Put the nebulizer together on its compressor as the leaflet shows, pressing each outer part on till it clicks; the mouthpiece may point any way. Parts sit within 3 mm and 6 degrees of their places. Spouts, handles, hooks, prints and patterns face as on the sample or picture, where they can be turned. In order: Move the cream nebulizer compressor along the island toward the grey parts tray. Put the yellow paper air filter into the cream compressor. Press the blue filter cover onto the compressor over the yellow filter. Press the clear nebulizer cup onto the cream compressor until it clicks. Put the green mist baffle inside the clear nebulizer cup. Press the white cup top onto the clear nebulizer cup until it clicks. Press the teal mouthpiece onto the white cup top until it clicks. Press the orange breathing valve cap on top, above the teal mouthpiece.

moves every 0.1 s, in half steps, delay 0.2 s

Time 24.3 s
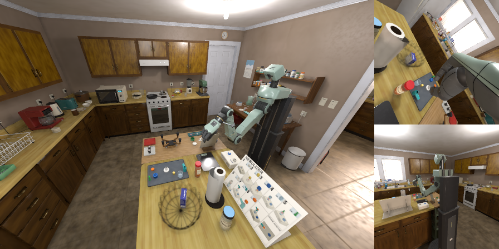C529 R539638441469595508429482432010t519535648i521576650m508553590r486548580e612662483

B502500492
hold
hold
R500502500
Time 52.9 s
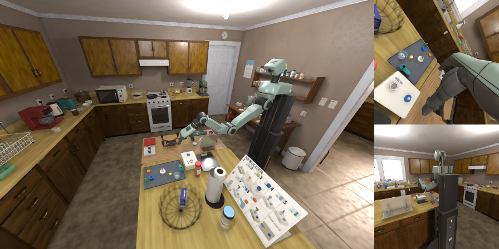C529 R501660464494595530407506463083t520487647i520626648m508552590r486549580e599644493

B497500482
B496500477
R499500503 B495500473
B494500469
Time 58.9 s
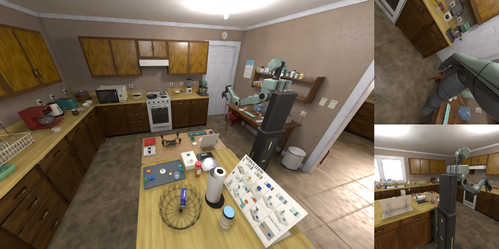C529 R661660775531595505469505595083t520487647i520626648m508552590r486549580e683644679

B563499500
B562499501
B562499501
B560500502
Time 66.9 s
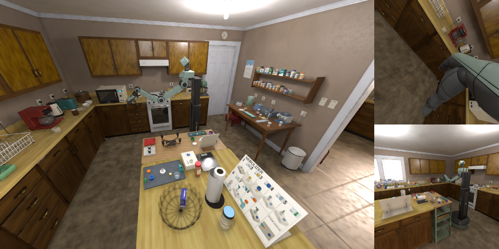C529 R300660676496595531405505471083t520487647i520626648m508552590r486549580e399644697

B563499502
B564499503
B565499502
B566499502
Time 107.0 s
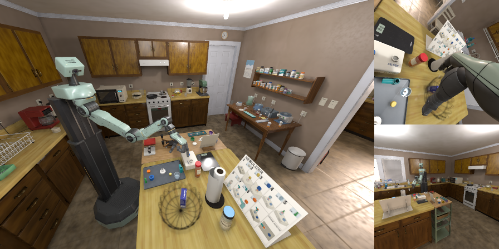C529 R489660426487595472597506475083t520487647i520626648m508552590r486549580e393644461

R477546501499486496500t500510501i500486501
R466566504499480496500t500511501i500488501
R459578504499476496500i500489500
R458584505499474496500t500506499i500489500
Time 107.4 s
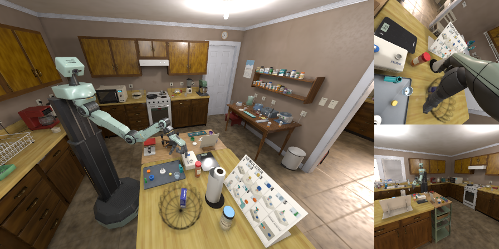C529 R487665427490595471598504481071t520493648i520614650m508552590r486549580e389651461

R458586505498474494500t500503498i500489500
R458586505496472495500t500506499i500489500
R459586504499474496500t500508500i500489500
R461586504499476496500t499510500i500489500
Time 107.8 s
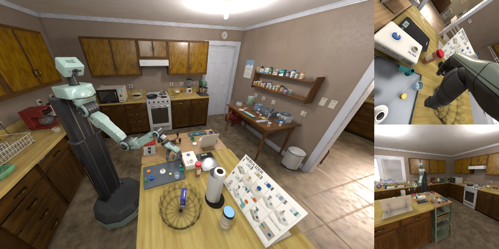C529 R478684428500595468600500501054t520503649i520600650m508552590r486549580e374668461

R467582502499480496500t500511500i500495500
R478576503499486498500t500511500i500495500
R490554501t500511500i500496500
R498532501500498500500t500511500
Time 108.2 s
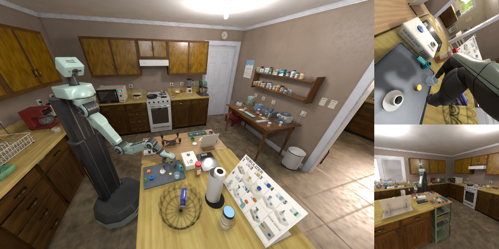C529 R469704429510594467598497520035t520515649i520588650m508552590r486549580e357680462

R502514499t500503499i500495499
R500506500t501515497i502482496m500500497r500500497
Rt500501500i499500500m500501500r501500500
Rt500499501i500503501m500500501
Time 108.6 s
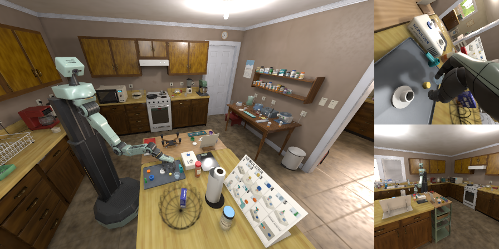C529 R469711429511594467597497522023t520525648i520583650m508552590r486549580e356681462

Rt499497502i498510502m500500502
hold
R500500500
Ri500501500
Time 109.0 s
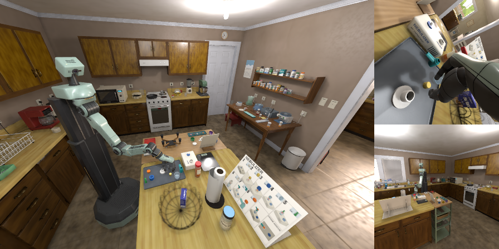C529 R469711429511594467597497522021t520527649i520582650m508552590r487549580e356681462

hold
hold
hold
R501500502
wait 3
R500506500
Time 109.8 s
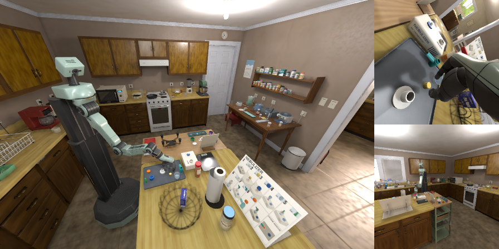C529 R469711429511594467597497522020t519529649i520584650m508552590r487549580e356681463

R498514501
R497524499
R499532498t500504500i500498500
R500526500t500507500i500495500
R500518500
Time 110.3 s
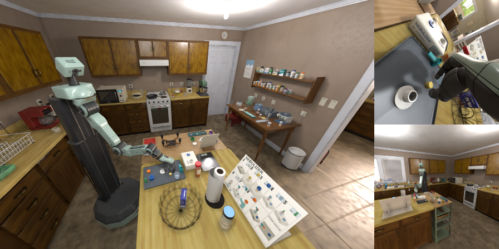C529 R469714429511594467597497522020t519529649i520584650m508552590r487549580e355682463

Rt500506500i501494500
Rt500506500i501494500
Rt500506500i501495500
Rt500506499i500494500
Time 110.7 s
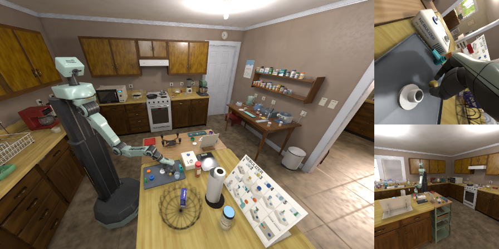C529 R469718429511594467597497522009t520536649i521578650m508552590r487549580e354682463

Rt500504498i500496498m500500499r499500499
Rt501508497i501491497m500500497r499500497
Rt501512496i502488496m500499496r500500496
Rm500500496
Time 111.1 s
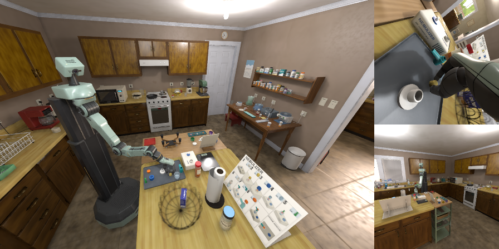C529 R469718429511594467597497522006t519539649i521576651m508552590r487549580e354682463

R500498500m500500496r500500497
R500488500m500500496r500500497
R503474503m500500496r500500497
R516454510500498500500m500500496r500501497
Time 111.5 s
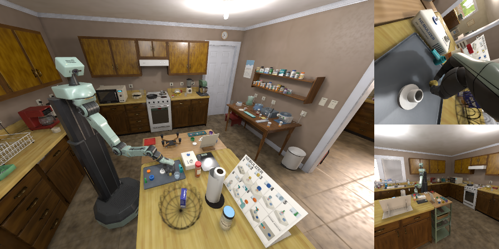C529 R469718429511594467597497522005t519539649i521575650m508552585r487549576e354682463

R531442520500496500500m500500496r500501497
R551444530500494500500
R565452541500492500500t502511497m500500497r500501497
R572458545500492500500
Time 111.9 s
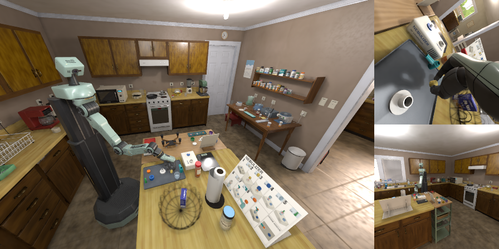C529 R474707432512594467597496524005t519539649i521575650m508552579r487550571e362678463

R575464546500492500500m500501498r500501497
R575466546500490500500
R575468546502490499500
R577472545502490499500
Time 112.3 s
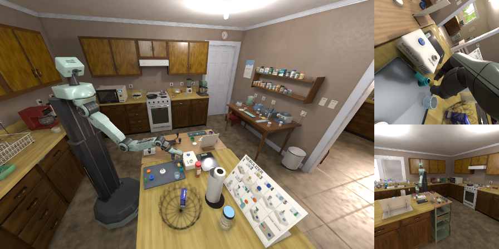C529 R488700441513594468595497530005t519539649i521575650m508553577r487551569e373670464

R577476545499490498500
R567492542499492498500
R555510535501494497500
R531520520501496497500
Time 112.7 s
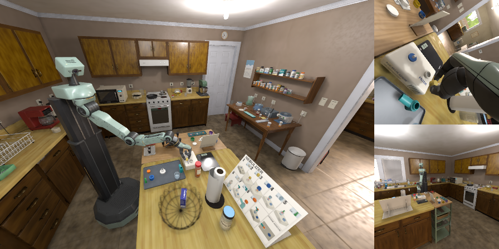C529 R507693452515594469593498537006t520539649i521575650m508553576r487551567e390651467

R510522505
R499518498
hold
R499502498
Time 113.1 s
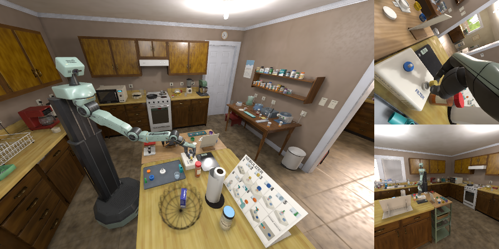C529 R513697456516594470592497540006t520539649i521575650m508553576r487551567e393646468

hold
hold
hold
R500506500
R498512501
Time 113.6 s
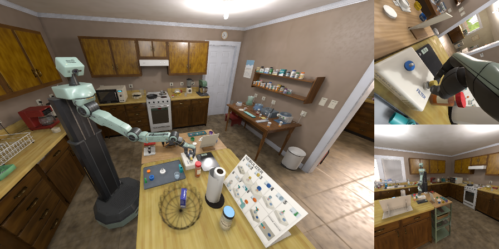C529 R513698456516594470592497540006t520539649i521575650m508553576r487551567e393647468

R498518501
R499520498
R499518498
R500512500
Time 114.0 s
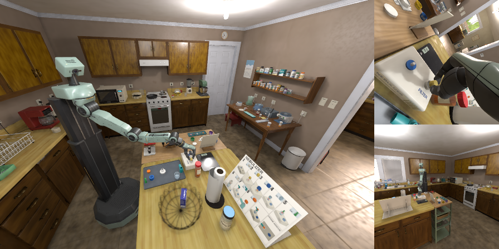C529 R513701456516594470592497540006t520539649i521575650m508553576r487551567e392647468

R500508500
hold
hold
hold
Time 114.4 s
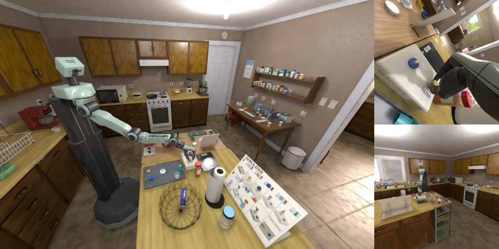C529 R513703455516594470592497539006t520539649i521575650m508553576r487551567e392647468

Rt501506499i501495499
R500502500t499500500i500499500
Rt500499500i500501500
hold
Rt501499500i500501500
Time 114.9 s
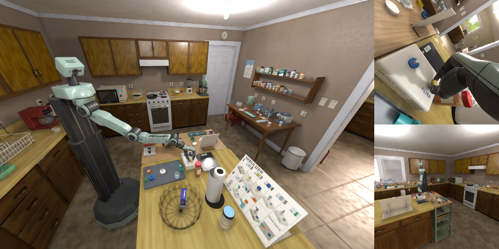C529 R513704455516594470592497539007t519539649i521576650m508553576r487551567e392647468

Ri500501500
Rt500495500i499505500m500500501r500500501
Rt500491500i499507500m500499506r500498506
Ri499505500m500499505r500497508
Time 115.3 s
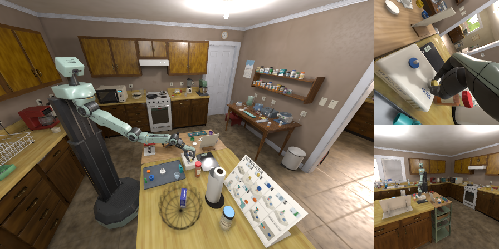C529 R513704455516594470592497540009t519537649i521577650m508553576r487551567e392647468

Rt500496500m500497506r500497508
R500496500t500501500i500499500m500500507r500500506
R500484500t500498500i499502500r500501504
R496472499t500494500i499506500r500501503
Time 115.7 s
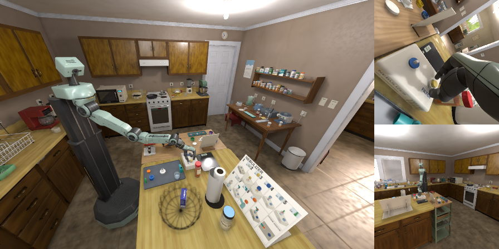C529 R513704455516594470592497540019t519529649i520583650m508552582r487548575e392647468

R478470490t500491500i499508500m499501502
R459474481500502500500i500506500m499500502
R447478477503504501500
R435486472503506501500m500500501
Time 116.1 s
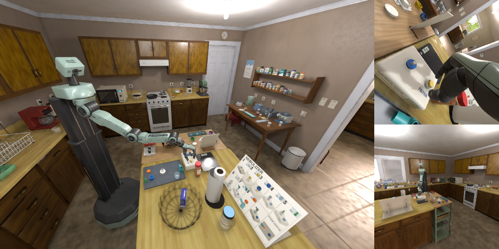C529 R511698455516594470592497540026t519525649i519588650m508552588r487549579e391650467

R424494465501506502500
R415502462501506502500
R408504460503506501500
R403508457503508503500
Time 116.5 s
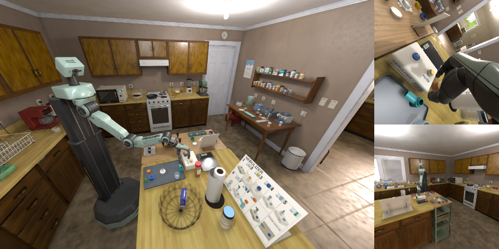C529 R497695449516594470593496536032t519521649i520591650m508552589r487549580e380663465

R402510455501508504500
R403512457501506504500
R403512457501506504500
R403512457501508502500
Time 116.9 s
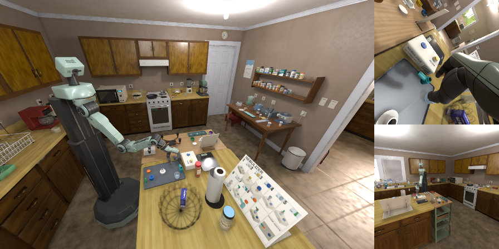C529 R476696439514595471595496531032t519521649i520591650m508552589r487549580e364676463

R403514457503508501500
R405516456503508503500
R405518456501508504500
R410526459501506504500
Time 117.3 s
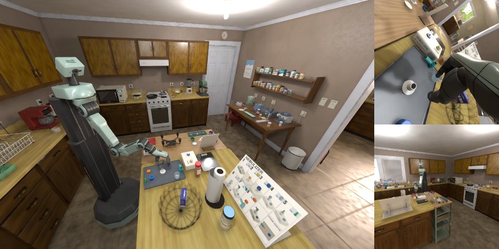C529 R454699430513595471596495526032t519521649i520591650m508552589r487549580e349685462

R419534462501506502500
R444538474501504502500
R476536491
R497526499
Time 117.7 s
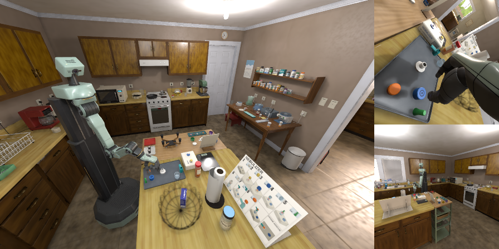C529 R433705420510595472598496521032t519521649i520591650m508552589r487549580e332691464

R502514499
hold
hold
hold
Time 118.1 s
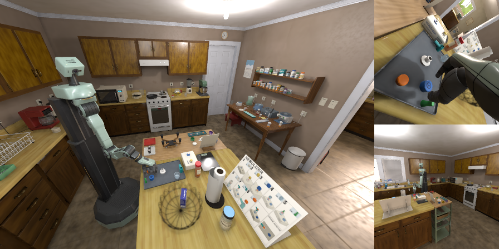C529 R431710420510596472598496521032t519521649i520591650m508552589r487549580e331692464

hold
R500502500
R500508500
R497516499
